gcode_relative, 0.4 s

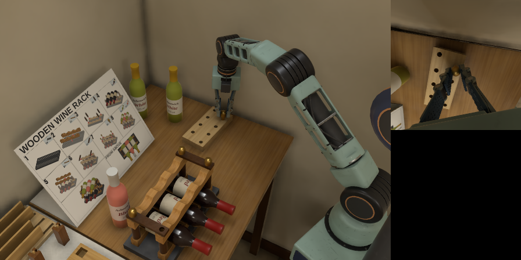R 622 -79 68, 1 0 -100, -72 -70 -1, 22. Base. Camera -145 724 1070, 53 -47 -71, -65 -76 0

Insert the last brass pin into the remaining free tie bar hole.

G91 G1 X-19.2 Y33.9 Z56.3 A-0.1 B0.0 C1.4 S11.9
